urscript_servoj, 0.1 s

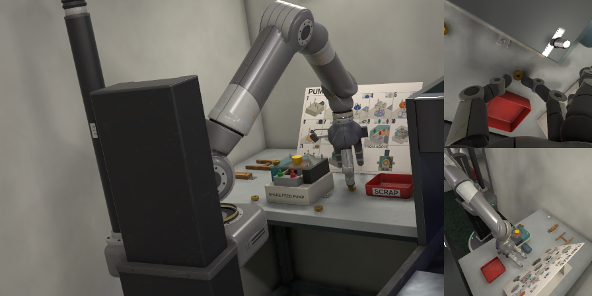R joints 43 38 36 98 -44 62 -28, 604 -166 42, 0 0 -100, 97 25 0, 18, tips 0 -25 174, 30 120 161, 0 16 175, -30 120 161. Torso joints 655. Camera -987 -661 597, 84 48 -24, 46 -87 -16
servoj([0.7556, 0.6618, 0.6209, 1.7033, -0.7594, 1.0849, -0.4893])
rq_move(225)
set_thumb([0.000, -0.025, 0.174])
set_index([0.030, 0.120, 0.161])
set_middle([0.000, 0.016, 0.175])
set_ring([-0.030, 0.120, 0.161])
set_torso([0.655])

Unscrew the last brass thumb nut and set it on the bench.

servoj([0.7290, 0.5852, 0.5949, 1.6889, -0.6958, 1.1586, -0.1724])
rq_move(207)
set_thumb([0.000, -0.029, 0.176])
set_index([0.030, 0.124, 0.157])
set_middle([0.000, 0.027, 0.178])
set_ring([-0.030, 0.124, 0.157])
